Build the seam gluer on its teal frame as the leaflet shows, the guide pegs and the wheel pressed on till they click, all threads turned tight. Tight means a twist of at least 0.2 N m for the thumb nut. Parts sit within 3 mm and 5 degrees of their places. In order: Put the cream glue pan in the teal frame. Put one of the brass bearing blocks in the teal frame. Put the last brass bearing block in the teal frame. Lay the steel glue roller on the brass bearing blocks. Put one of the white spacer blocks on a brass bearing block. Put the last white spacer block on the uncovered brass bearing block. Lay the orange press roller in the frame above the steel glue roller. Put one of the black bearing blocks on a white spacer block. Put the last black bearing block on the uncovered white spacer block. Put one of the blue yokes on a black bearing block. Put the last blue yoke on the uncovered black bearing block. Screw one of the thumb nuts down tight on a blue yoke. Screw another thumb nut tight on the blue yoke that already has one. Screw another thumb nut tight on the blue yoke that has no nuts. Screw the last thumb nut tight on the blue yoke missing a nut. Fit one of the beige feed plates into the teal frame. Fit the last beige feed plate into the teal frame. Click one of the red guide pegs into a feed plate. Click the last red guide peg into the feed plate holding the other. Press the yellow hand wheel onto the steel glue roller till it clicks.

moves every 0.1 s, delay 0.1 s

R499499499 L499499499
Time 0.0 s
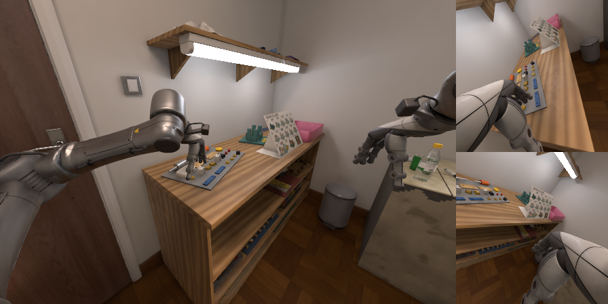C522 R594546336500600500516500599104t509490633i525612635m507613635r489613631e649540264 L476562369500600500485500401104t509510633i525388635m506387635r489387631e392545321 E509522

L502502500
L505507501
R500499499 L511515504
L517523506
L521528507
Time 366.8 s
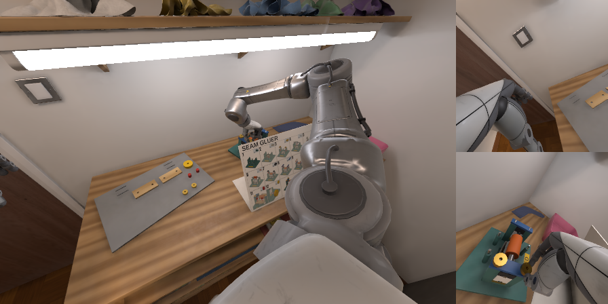C541 R533625418500600500588500548005t516536633i517568634m507547574r489544566e575535363 L375571305500600500570500428104t509510633i525388635m506387635r489387631e360548208 E456541

Rt500503499i501497499m500500497r500501497
Rt499501500i500498500m500500497r500501497
Rt499501500i500498500m500501498r500501498
Rt500514496i502486496m500501500r500500501
Rt503530487i505471487
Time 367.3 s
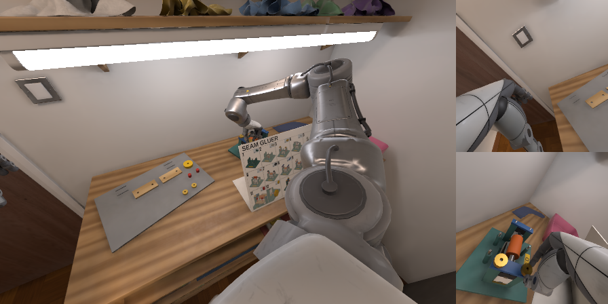C541 R533625418500600500588500548008t516534633i516570635m507547570r489546561e575535363 L375571305500600500570500428104t509510633i525388635m506387635r489387631e360548207 E456541

Rt505541478i508460478r500500501
Rt505540479m500501499r500501499
Rt505541478i505460477m500501498r500501498
Rt505540479i508461478
Rt505539479
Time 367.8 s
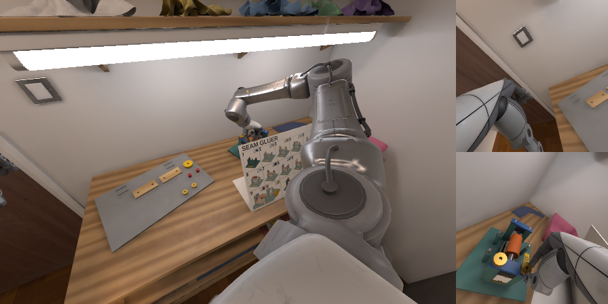C541 R533625418500600499588500548004t517538633i517567634m507549569r489546561e575535363 L375571305500600500570500428104t509510633i525388635m506387635r489387631e360548208 E456541

Rt504539479m500500499r500500499
Rt504539479
Rt504539479
Rt504539479
Rt504539479
Rt504539479
R499499502501504500500t504539479
R499499502501509500500t504539479
R499499502500512500500t504539479
R500499502500514500500t504539479
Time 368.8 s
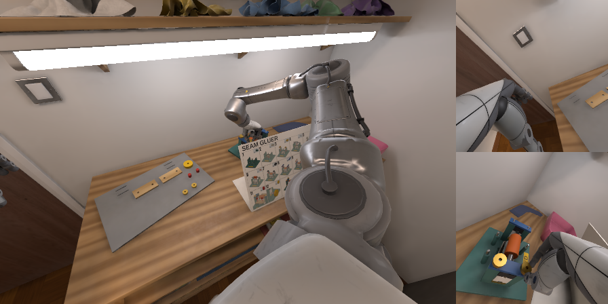C541 R533625418501600500591500541004t517538633i517567634m507549568r489546560e573536364 L375571305500600500570500428104t509510633i525388635m506387635r489387631e360548208 E456541

R500499503501510501500t504539479
R500499503501505501500t504539479
Rt504540479
Rt504540479
R500500500500500500500t504540478
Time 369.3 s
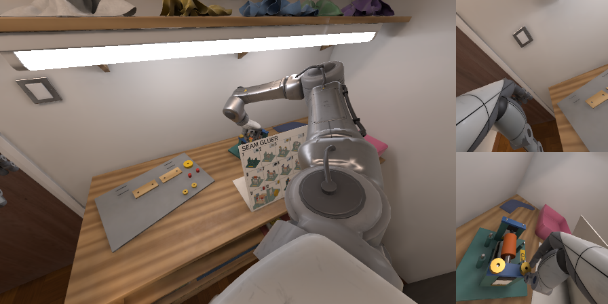C541 R533625418500600499595500530003t517538633i517566633m507549568r489546560e571537365 L375571305500600500570500428104t509510633i525388635m506387635r489387631e360548208 E456541

Rt504540478
Rt503539479
Rt503538479
Rt503538479
R500499499500500500500t503538479
Rt503538479
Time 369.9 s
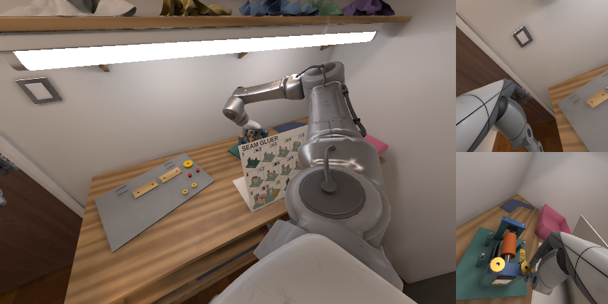C541 R533625417500600499595500530002t517539632i517566634m507549568r489546560e572537365 L375571305500600500570500428104t509510633i525388635m506387635r489387631e360548208 E456541

Rt503538479
Rt505539479i508463479
Rt506530483i506473484
Rt506529482i506473483
hold
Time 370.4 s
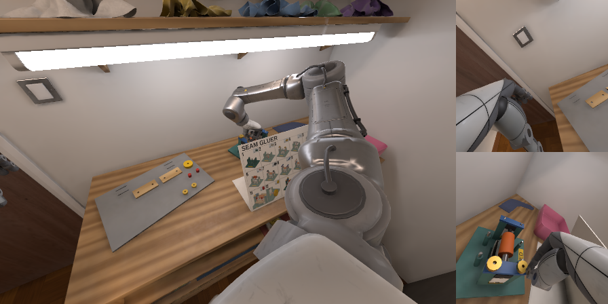C541 R533624417500600499595500530000t519549630i518556631m507549568r489546560e572536365 L375572306500600500570500429104t509510633i525388635m506387635r489387631e360548209 E456541

Rt507528481i507472482
Rt505522486i505479487m500500501r500500501
Rt500501497i501497498m500500502r500498505
Rt497481503i499517505m500497508r500498508
Rt496476504i498522506m500499507r500500507
Ri497525506r500499506
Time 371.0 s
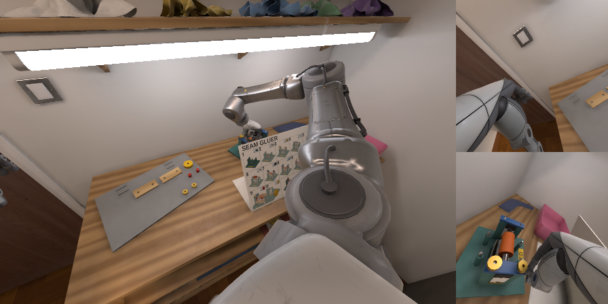C541 R533624417500600499595500530000t517538631i518560632m507547573r489544567e572536365 L375572306500600500570500428104t509510633i525388635m506387635r489387631e360548209 E456541

Rt498491502i498521504m500500502
Rt500499500i500504500m500500502
Rt500502500i500496499m500500505
R501496496i500493499
R501497496501500500500
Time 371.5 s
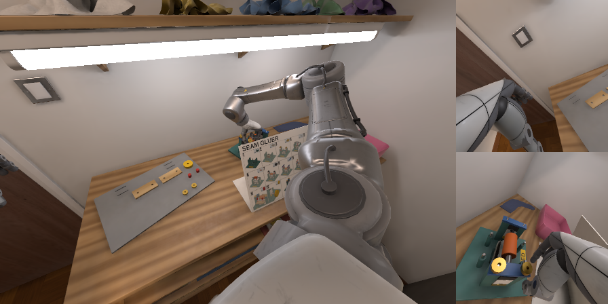C541 R533625417500600499595500530022t514525633i516579636m507547579r489544571e572536364 L375571305500600500570500428104t509510633i525388635m506387635r489387631e360548207 E456541

R501498497t500501501
R501498498t500501501
Ri500499500
Rt500501500
Rt500501500
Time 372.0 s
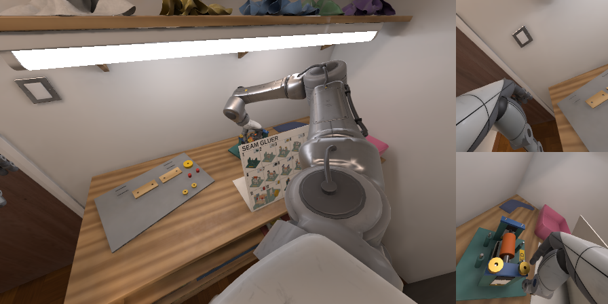C541 R534625416500600500595500530020t515526634i516576636m507547581r489544571e573536364 L375572305500600500570500428104t509510633i525388635m506387635r489387631e360548207 E456541

R500496499
R500489502
R499479503500499500500
R497468501500494500500
R496466498500489500500
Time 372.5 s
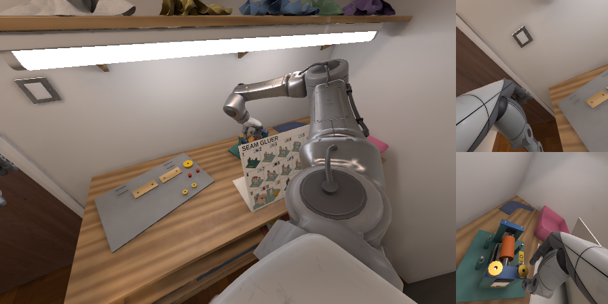C541 R533621417500600500595500531018t515527634i516576636m507547581r489544571e573534363 L375571305500600500570500428104t509510633i525388635m506387635r489387631e360548207 E456541

R495476496500485500500
R494488495500483500500
R493495496500482500500
R493497497500481500500t500501500
R493497497500481500500
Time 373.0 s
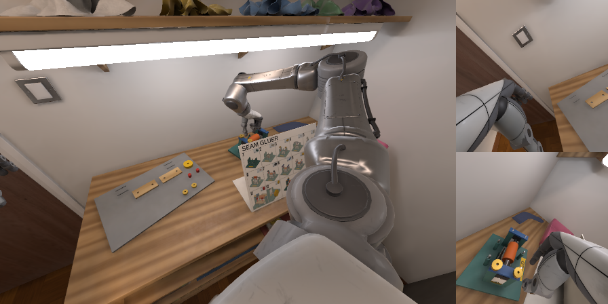C541 R531611416500600499584500555018t515527634i516576636m507547581r489544571e579529360 L375571305500600500570500428104t509510633i525388635m506387635r489387631e360548207 E456541

R494497496501482500500
R494496496501482500500
R494496496500481501500
R493497496500481501500
R494497496500482500500
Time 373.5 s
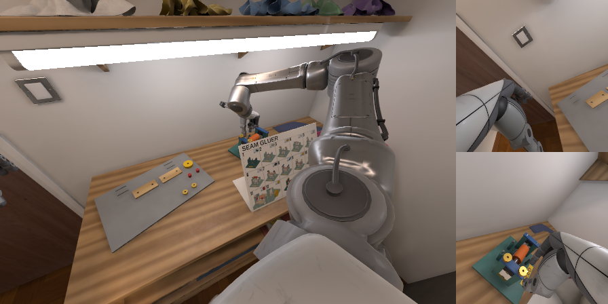C541 R527609415500600500558500582018t515528634i516576636m507547581r489544571e585527356 L375571305500600500570500428104t509510633i525388635m506387635r489387631e360548207 E456541

R493497497500482500500
R493497497500481501500
R493497496500481501500
R494496496500482500500
R494496496500482500500
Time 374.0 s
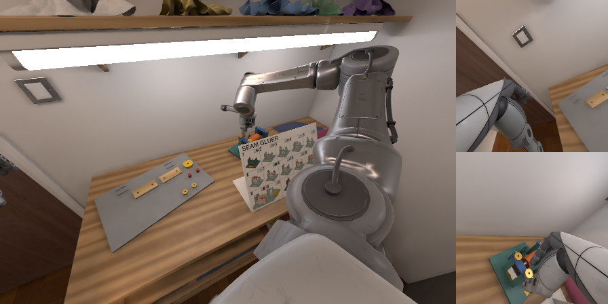C541 R523609414500600499527500596018t515528634i516576636m507547581r489544571e590526353 L375571305500600500570500428104t509510633i525388635m506387635r489387631e360548207 E456541

R493497497500481501500
R493497496500481501500
R494497496500482501500
R495497496500483500500
R495501497500486500500
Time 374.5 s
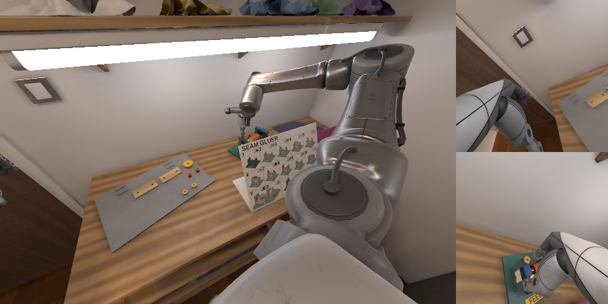C541 R520608413501600499498501600018t515528634i516576636m507547581r489544571e594525350 L375571305500600500570500428104t509510633i525388635m506387635r489387631e360548207 E456541

R496508498500491501500
R498511498500496501500
R500507498
hold
hold
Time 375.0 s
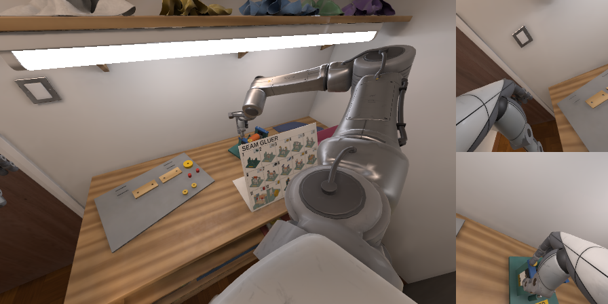C541 R519611413500600499483501599018t515528634i516576636m507547581r489544571e594526350 L375572305500600500570500428104t509510633i525388635m506387635r489387631e360548207 E456541

hold
hold
hold
R499500500
R498500501
R499500501
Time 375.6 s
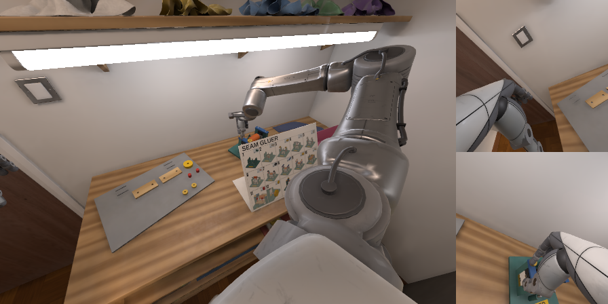C541 R518612413500600499483501599018t515528634i516576636m507547581r489544571e594526350 L375571305500600500570500428104t509510633i525388635m506387635r489387631e360548207 E456541

hold
hold
hold
B499498501
B496490505
B491478511
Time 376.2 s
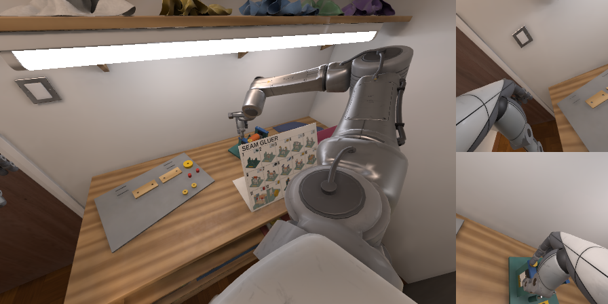C541 R518612413500600499483501599018t515528634i516576636m507547581r489544571e594526350 L375572305500600500570500428104t509510633i525388635m506387635r489387631e360548207 E456541

B486465518
B481455523
B478446527
B476442530
R499500500500499500500 B476440531
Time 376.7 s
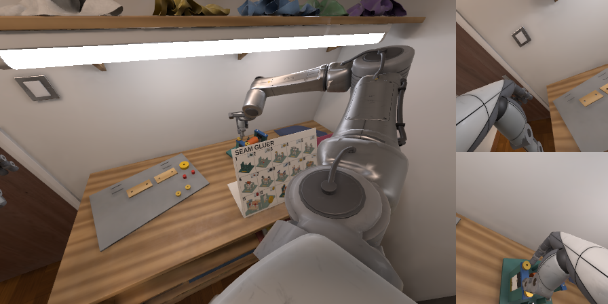C541 R519612413500600500483500599018t515528634i516576636m507547581r489544571e596526353 L375571305500600500570500428104t509510633i525388635m506387635r489387631e363548207 E456541

R498500499 B477443530
B479448527
R499498498 B482456523
B486467517
B491480510
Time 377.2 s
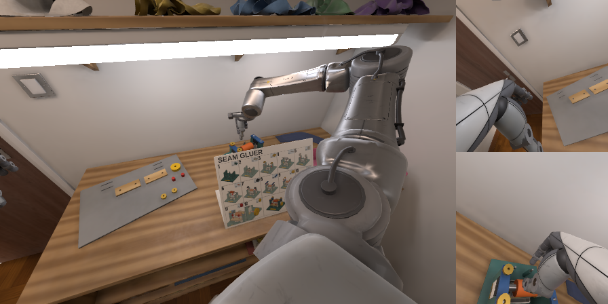C541 R517612413500600499482501598018t515528634i516576636m507547581r489544571e593526351 L375571305500600500570500429104t509510633i525388635m506387635r489387631e360548206 E456541

hold
hold
hold
hold
hold
